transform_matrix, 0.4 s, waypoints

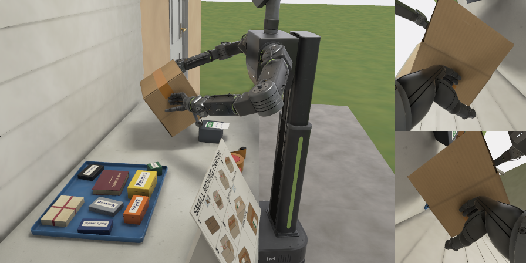R 558 -227 241, 85 47 -24, -46 88 9, 68, tips 12 -2 104, 17 80 105, 3 76 105, -11 81 102, -23 82 89. L 506 150 241, 95 -22 -23, 21 97 -8, 68, tips 12 2 104, 18 -81 105, 4 -76 105, -10 -81 102, -23 -80 90. Base. Camera 485 1596 746, -6 -92 -40, -100 6 1
right matrix: -0.252 -0.464 0.849 0.558 -0.038 0.882 0.470 -0.227 -0.967 0.086 -0.240 0.241; gripper: 0.068; thumb: 0.012 -0.002 0.104; index: 0.017 0.080 0.105; middle: 0.003 0.076 0.105; ring: -0.011 0.081 0.102; little: -0.023 0.082 0.089
left matrix: -0.246 0.206 0.947 0.506 -0.031 0.975 -0.220 0.150 -0.969 -0.083 -0.233 0.241; gripper: 0.068; thumb: 0.012 0.002 0.104; index: 0.018 -0.081 0.105; middle: 0.004 -0.076 0.105; ring: -0.010 -0.081 0.102; little: -0.023 -0.080 0.090
base: 0.000 0.000 0.000

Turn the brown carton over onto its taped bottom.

right matrix: -0.657 -0.365 0.660 0.530 -0.078 0.903 0.422 -0.205 -0.750 0.225 -0.622 0.244; gripper: 0.080; middle: 0.003 0.103 0.100; ring: -0.011 0.082 0.102
left matrix: -0.649 0.147 0.747 0.488 -0.075 0.964 -0.256 0.163 -0.757 -0.222 -0.614 0.244; gripper: 0.080; index: 0.018 -0.083 0.104; middle: 0.002 -0.102 0.101; ring: -0.011 -0.082 0.102; little: -0.023 -0.082 0.090
